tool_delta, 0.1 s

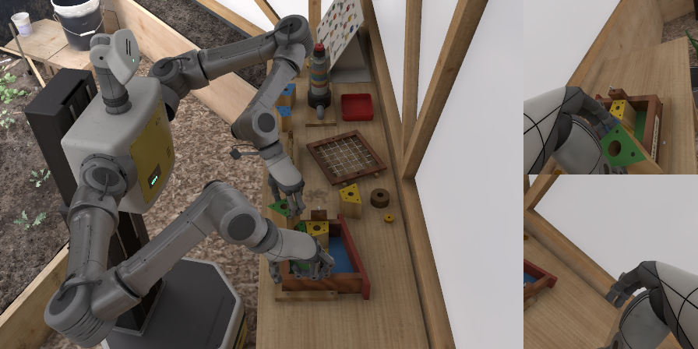R 8 926 688, 0 100 0, 100 0 10, 66, tips 12 10 134, 25 92 135, 7 92 135, -11 43 71. L -15 1095 1034, 0 100 1, -63 -1 78, 46, tips 13 -18 134, 26 -82 135, 7 -79 135, -11 -47 60. Base. Camera 1268, -5 69 73, 100 7 0

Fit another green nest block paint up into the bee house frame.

R500500500500500500501t500500500m500500500r500500500 L522464502501501538485t501478496i499509499m500511497r500501500 B500500500
